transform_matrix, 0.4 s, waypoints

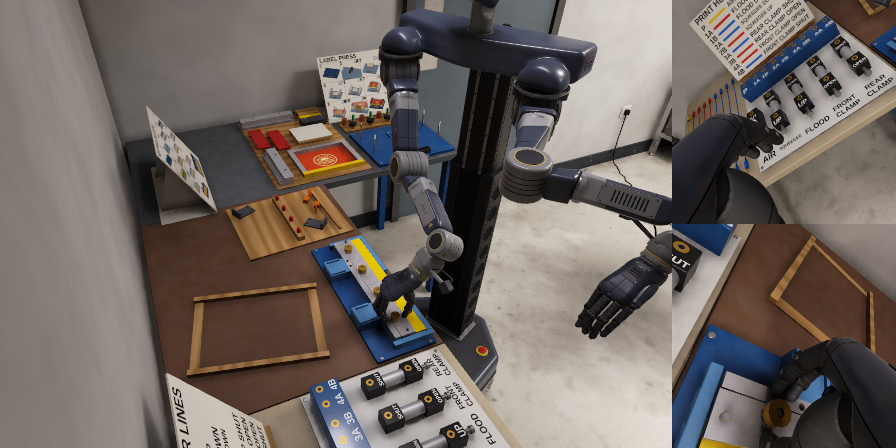R 514 139 56, 0 -1 -100, 80 -61 0, 36, tips 15 21 124, 24 72 126, 6 72 125, -10 40 66, -22 39 59. L 401 560 273, 0 0 -100, -92 38 0, 96, tips 15 12 123, 21 -106 124, 4 -106 125, -13 -107 122, -28 -104 102. Base. Camera 1257 632 1014, -58 -55 -60, -68 73 -1
right matrix: 0.606 0.795 -0.002 0.514 0.795 -0.606 -0.007 0.139 -0.007 0.003 -1.000 0.056; gripper: 0.036; thumb: 0.015 0.021 0.124; index: 0.024 0.072 0.126; middle: 0.006 0.072 0.125; ring: -0.010 0.040 0.066; little: -0.022 0.039 0.059
left matrix: -0.384 -0.923 -0.004 0.401 -0.923 0.384 -0.003 0.560 0.004 0.002 -1.000 0.273; gripper: 0.096; thumb: 0.015 0.012 0.123; index: 0.021 -0.106 0.124; middle: 0.004 -0.106 0.125; ring: -0.013 -0.107 0.122; little: -0.028 -0.104 0.102
base: 0.000 0.000 0.000

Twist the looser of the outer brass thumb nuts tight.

right matrix: 0.479 0.878 0.001 0.514 0.878 -0.479 -0.002 0.139 -0.002 0.002 -1.000 0.076; gripper: 0.034; thumb: 0.015 0.022 0.124; index: 0.024 0.070 0.126; middle: 0.007 0.071 0.125; little: -0.021 0.039 0.059
left matrix: -0.384 -0.923 -0.003 0.401 -0.923 0.384 -0.002 0.560 0.003 0.002 -1.000 0.273
